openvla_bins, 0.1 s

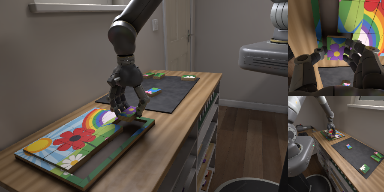R -52 52 740, 5 93 38, -86 -15 49, 48, tips 0 -38 175, 30 34 178, 0 34 178, -30 34 178. Base. Camera 385, -8 -93 -36

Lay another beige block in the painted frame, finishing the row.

128 129 128 128 128 128 56 128 128 128 128 128 128 128 128 128 128 128 128 128 128 128
